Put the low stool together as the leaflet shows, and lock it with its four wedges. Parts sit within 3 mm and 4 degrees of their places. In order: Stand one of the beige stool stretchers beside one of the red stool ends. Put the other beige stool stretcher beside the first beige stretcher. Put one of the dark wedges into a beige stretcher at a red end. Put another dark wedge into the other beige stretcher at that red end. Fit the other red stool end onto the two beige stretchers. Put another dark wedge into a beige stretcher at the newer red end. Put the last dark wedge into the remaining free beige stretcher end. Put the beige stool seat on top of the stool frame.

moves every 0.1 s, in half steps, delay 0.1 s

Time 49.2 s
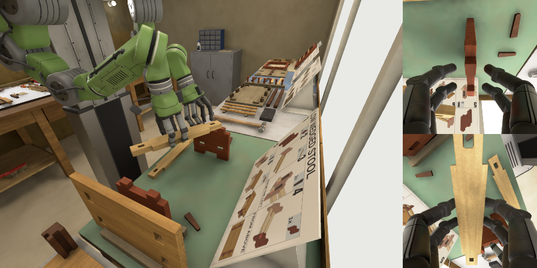C532 R475573365509599505449500586037t519474646i518527646m482527646r482474646e401537384 L498583406536591479551500586044t519530646i518470646m482470646r482530647e438555480

hold
hold
L507516496t500498500i500502501m500503500r500497500
L514536493t500495500i500504501m500505500r500495500
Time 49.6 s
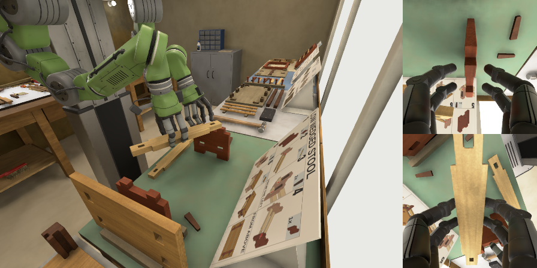C532 R475573365509599505449500586037t519474646i518527646m482527646r482474646e401537384 L498583406537591479549500587044t519530646i518470646m482470646r482530647e438555480

L518548491i500505500r500495500
L518548491t500499500i500501500m500501500r500499500
Rt500532486m500454475 L516544492t500492498i500512497m500512497r500488497
L513534494t500498500i500502500m500502500r500499500
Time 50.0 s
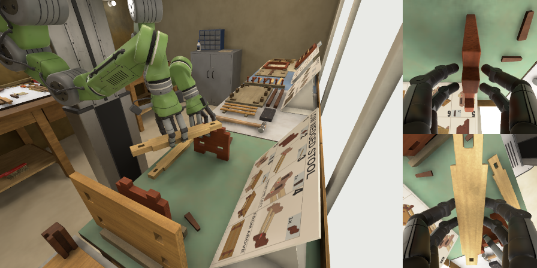C532 R475573365509599505449500586037t519474646i518527646m482527646r482474646e401537384 L503595404537591480549499587032t519524646i518476646m482476646r482523646e439558478

L507518496t500494499i500509498m500508498r500491498
Lt500502501i500496501m500496501r500504501
Lm500497501
Lt500503501i500495501
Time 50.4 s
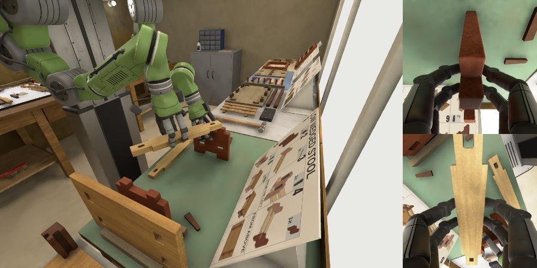C532 R475573365509599505449500586037t519474646i518527646m482527646r482474646e401537384 L504597403537591480549500587029t519523646i518478646m482478646r482522646e439559478

Lt500498501i500502501m500501501r500498501
Lt500495500i500504500m500504500r500496500
Lt500495500i500505500m500505500r500495500
Lt500494500i500505500m500505500r500495500
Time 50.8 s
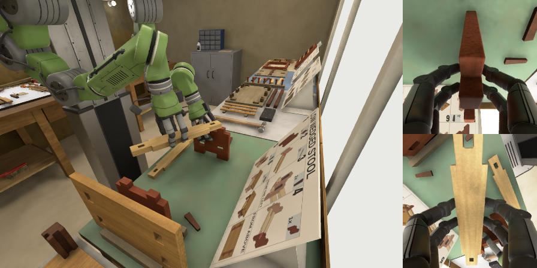C532 R475573365509599505449500586037t519474646i518527646m482527646r482474646e401537384 L504597403537591480549500587023t519519647i518480647m482480646r482520647e439559478

Lt500495500i500505500m500505500r500495500
Lt500495500i500505500m500505500r500495500
Li500505500m500505500r500495500
Lt500498499i500502499m500502499r500498499
L498500501t500486493i500519491m500519491r500481491
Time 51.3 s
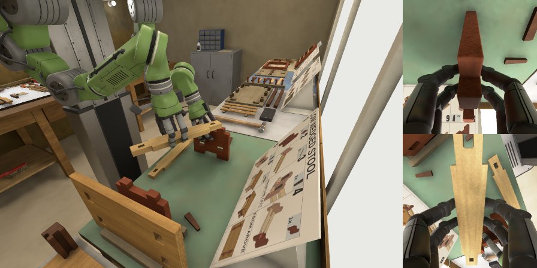C532 R475573365509599505449500586037t519474646i518527646m482527646r482474646e401537384 L504597403537591480549500587015t519515647i518484647m482484647r482515647e439559478

Lt500474486i500535479m500534480r500466479
Lt500468480i500544469m500543470r500457469
L498500501t500469481i500543470m500542471r500458471
R498502501 L498502501i500543471r500459472
R498520501
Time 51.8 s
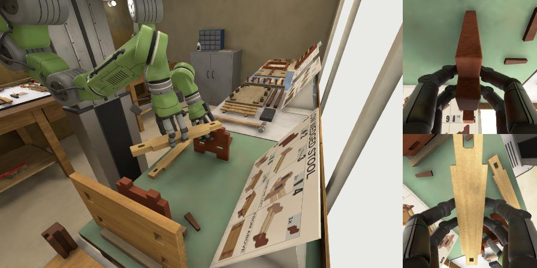C532 R475573365509599505449500586037t519474646i518527646m482527646r482474646e401537384 L504597403537591480549500587011t519512646i518485646m482486645r482513645e439559478

R500544500501498497500
R500566500
R498580501 L497502502
R498586501
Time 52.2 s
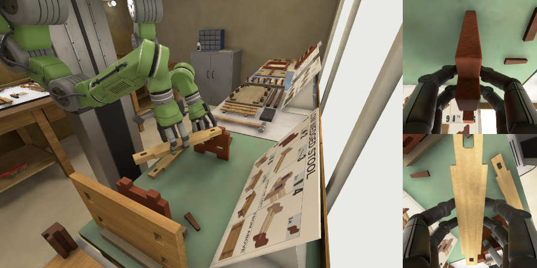C532 R476582365509599505448500586037t519474646i518527646m482527646r482474646e400542384 L504597403537591479549500587011t519512645i518485646m482486645r482513645e439559478

R498584501
R497578502500496500500
R495568503500488500500
R492546503501476497500
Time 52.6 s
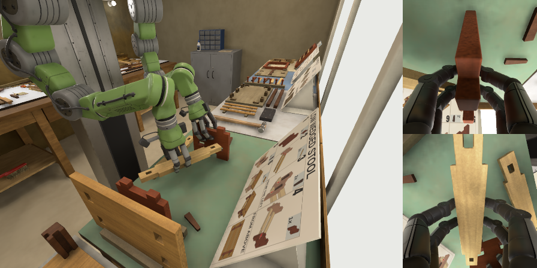C532 R476600365509599506447500585037t519474646i518527646m482527646r482474646e398550385 L504597403537591479549500587011t519512645i518485646m482486645r482513645e439559478

R491522504501466497500
R491508504499462498500
R493500504500462500500
R493498504500464500500
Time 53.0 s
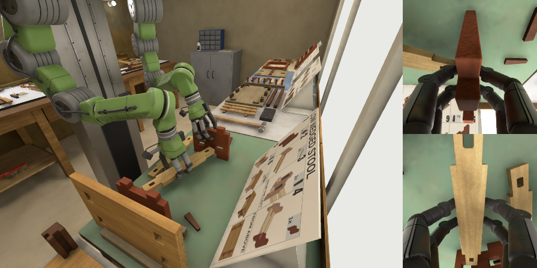C532 R474607366508599508430500571037t519474646i518527646m482527646r482474646e397551385 L504597403537591479549500587011t519512645i518485646m482486645r482513645e439559478

R493498504500466500500
R492498503500474500500
R494498502500482500500
R497498502
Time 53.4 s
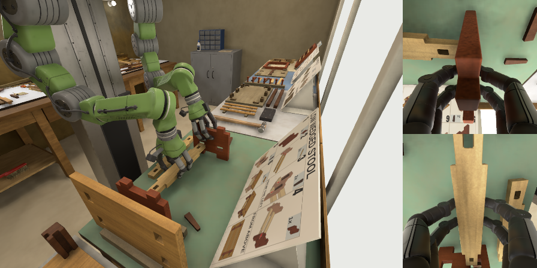C532 R473607366505599510415500552037t519474646i518527646m482527646r482474646e397550385 L504597403537591479549500587011t519512645i518485646m482486645r482513645e439559478

hold
hold
hold
R504498507501498497500
R508500512502498496500
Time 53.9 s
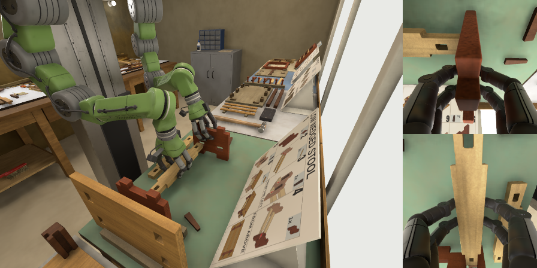C532 R473607367505599510413500549037t519474646i518527646m482527646r482474646e397550385 L504597403537591479549500587011t519512645i518485646m482486645r482513645e439559478

R508500516
R507498514
R504498509
hold
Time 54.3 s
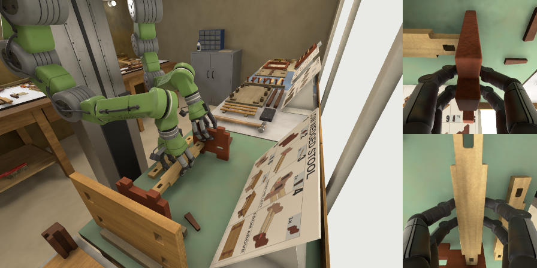C532 R475607369506599511412500548037t519474646i518527646m482527646r482474646e397551385 L504597403537591479549500587011t519512645i518485646m482486645r482513645e439559478

hold
hold
R507498517
R516498535
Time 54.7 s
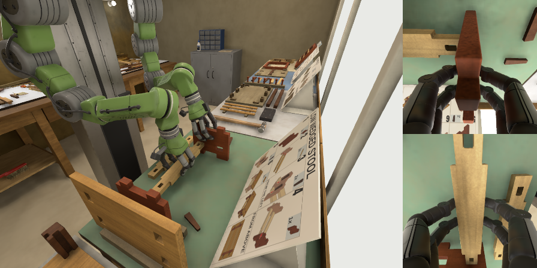C532 R476608371506599511412501548037t519474646i518527646m482527646r482474646e398551385 L504597403537591479549500587011t519512645i518485646m482486645r482513645e439559478

R520496542
R520496542
R518498534
R510498522
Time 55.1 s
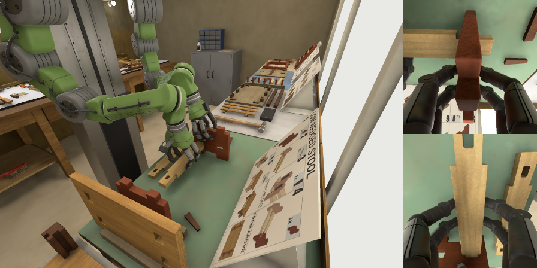C532 R480607378506599510412501548037t519474646i518527646m482527646r482474646e400551385 L504597403537591479549500587011t519512645i518485646m482486645r482513645e439559478

hold
R501498504
hold
hold
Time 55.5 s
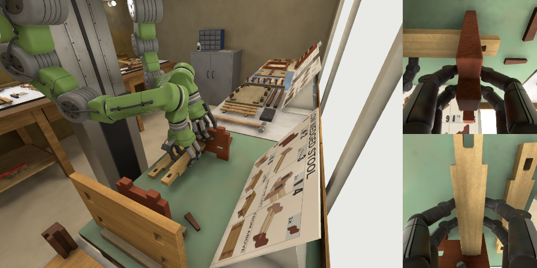C532 R481607380506599511412500548037t519474646i518527646m482527646r482474646e401551385 L504597403537591480549500587011t519513646i518486646m482486645r482513645e439559478

R499496503t500524491i500463483m500463483r500535484 L498502501
Rt500508498i500486497m500486497r500513497
Rt500499500i500500501m500500501r500500501
Rt500499500i500501500m500501500r500499500
Rt500499500i500501500m500501500r500499500
R500496500t500499499i500501499m500502499r500499499
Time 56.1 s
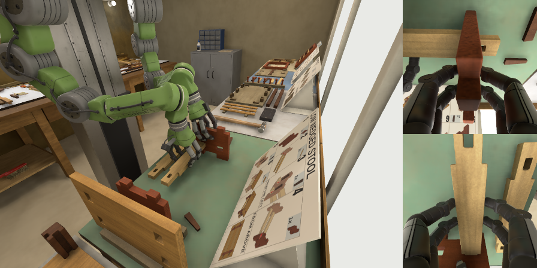C532 R481607380506599511412500548042t519472646i518529647m482529647r482472647e401551385 L504597403537591479549500587011t519513646i518486646m482486645r482513645e439559478

R498478497t500495500i500505500m500505500r500495500
R493458497t500491500i500509500m500508500r500491500
R479442504498500494500i500507500
R461440517495500489500
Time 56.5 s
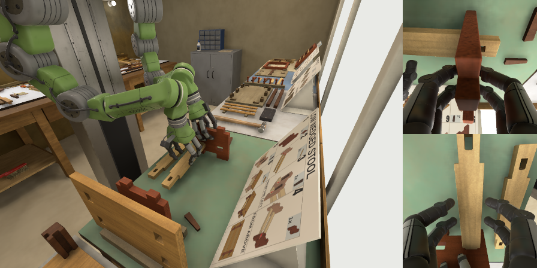C532 R481603380507599511412501548052t519467646i518534647m482534647r482467647e401550385 L504597403537591479549500587011t519512645i518486646m482486645r482513645e439559478

R443466538494500487500
R433504554496500491500
R438534563499500503500
R452546558502498513500
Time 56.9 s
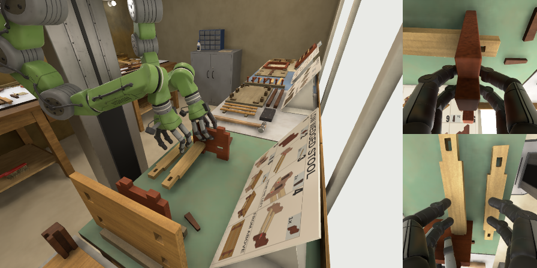C532 R470596387515599507413510548060t519462646i518538647m482538647r482462646e385549386 L504597403537591479549500587011t519512645i518486646m482486645r482513645e439559478

R469542544503498515500 Lt500470483i500543470m500542471r500460473
R482530531505498511500
R491516516504498507500
hold
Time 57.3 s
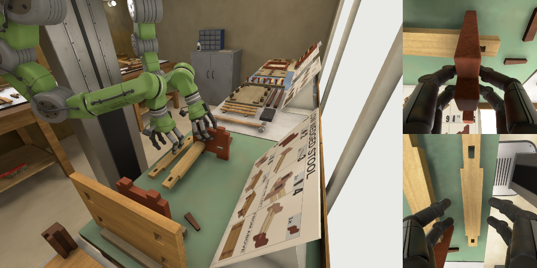C532 R462605397506599509412501547060t519462646i518538647m482538647r482462646e382550384 L504597403537591480549500587011t519512646i518485646m482486645r482513645e439559478

R498500501
hold
R500502500
R501516502
R502534503
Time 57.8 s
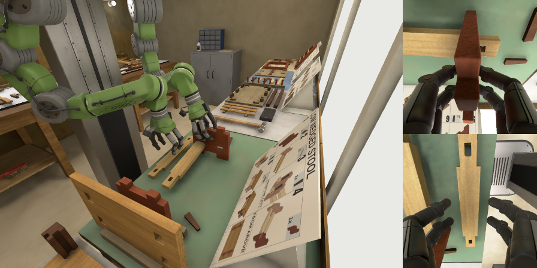C532 R462605397506599510412501547060t519462646i518538647m482538647r482462646e382551384 L504597403537591480549500587011t519512646i518486646m482486645r482513645e439559478

R502544506
R502544506
R501538504500502500500
R501528504
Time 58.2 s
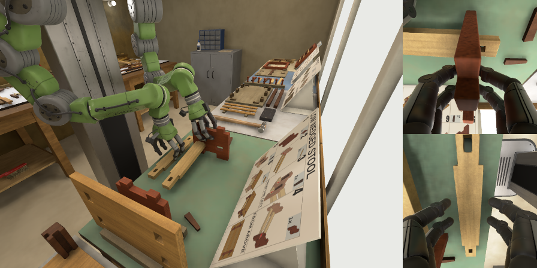C532 R463615398505599510412500547060t519462646i518538647m482538647r482462646e383553384 L504597403537591480549500587011t519512646i518486646m482486645r482513645e439559478

R501516502500500500500
hold
hold
hold
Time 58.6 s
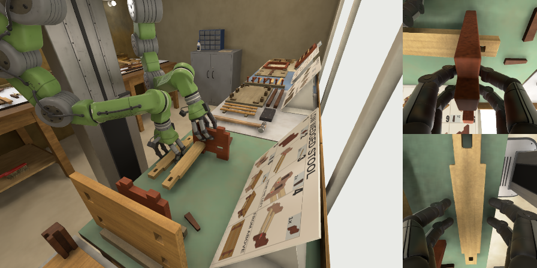C532 R463617398505599510412500547060t519462646i518538646m482538647r482462646e383554384 L504597403537591480549500587011t519512646i518485646m482486645r482513645e439559478

Rt500505500i500495500m500495500r500505500
hold
Rt500505500m500495500r500505500
Rt500504500i500495500m500495500r500505500
R500500500t500504500m500495500r500505500
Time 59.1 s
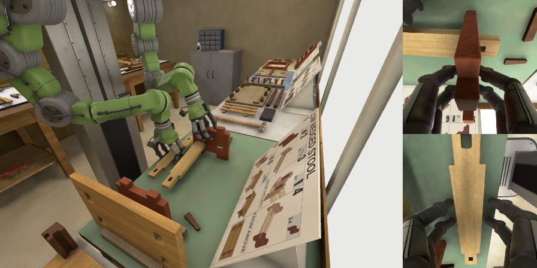C532 R463617398505599510412500547054t519467646i518537646m482534647r482467647e383554384 L504597403537591480549500587011t519512646i518486646m482486645r482513645e439559478

Rt500504500i500495500m500495500r500505500
Rt500504500m500495500r500505500
Rt500504500i500495500m500498500r500501500
Rt500499501m500499500
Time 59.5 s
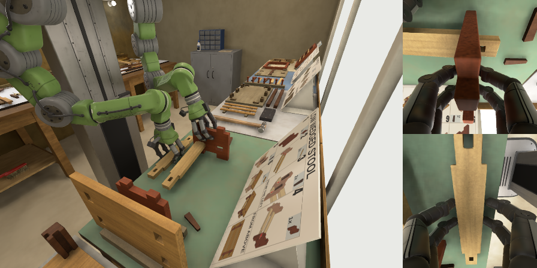C532 R463617398505599509412500547045t519472646i518533646m482529647r482472647e383554384 L504597403537591480549500587011t519512646i518486646m482486645r482513645e439559478

Rt500498500i500496500r500499500
Ri500496501
Ri500496501
Ri500495500
Ri500494500
hold
Rt500507498i500490497m500489497r500511497
